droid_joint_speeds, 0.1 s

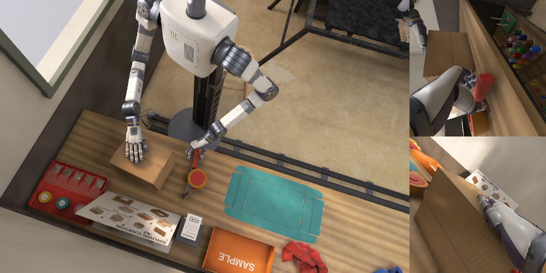R joints 9 15 -37 92 39 -28 -23, 511 20 937, 31 33 -89, 62 64 46, 29, tips 55 104 74, 26 143 96, 4 153 102, -18 145 97, -40 123 85. L joints -35 23 -12 103 0 -8 -45, 332 250 832, 61 36 -71, -52 86 0, 44, tips 15 -17 124, 21 -76 125, 4 -76 125, -13 -77 122, -28 -79 109. Torso joints 907. Base. Camera 705 499 2241, -33 -19 -92, -62 79 6

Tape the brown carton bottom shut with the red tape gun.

[-0.01, 0.00, 0.00, 0.01, -0.02, -0.01, 0.00, 0.69, 0.000, 0.000, 0.000, -0.003, -0.008, 0.009, 0.000, 0.000, 0.000, 0.000, 0.000, 0.000, 0.000, 0.000, 0.000, 0.01, 0.01, 0.00, -0.02, 0.01, 0.02, 0.01, 0.54, 0.000, 0.000, 0.000, 0.000, 0.000, 0.000, 0.000, 0.000, 0.000, 0.000, 0.000, 0.000, 0.000, 0.000, 0.000, 0.000, 0.000, 0.000, 0.00]
